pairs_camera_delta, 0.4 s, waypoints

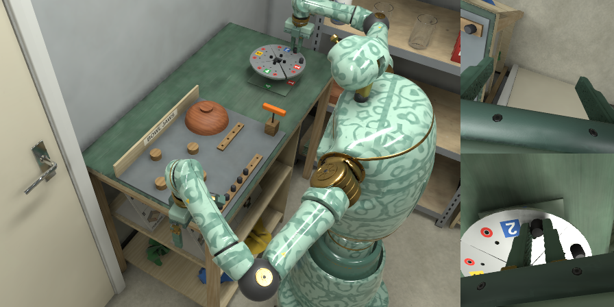R 274 -439 1854, -3 68 73, 88 36 -30, 16. L -111 194 1191, -1 68 73, -39 67 -63, 110. Base. Camera 1178, 2 -68 -74

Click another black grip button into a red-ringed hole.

R: position x=-1 y=+9 z=+10 rotation rx=-0.1 ry=+0.1 rz=-0.1 grip=-16 | L: position x=+0 y=-1 z=+0 rotation rx=+0.2 ry=+0.1 rz=+0.6 | base forward=+0 left=-1 turn_left=+0.0
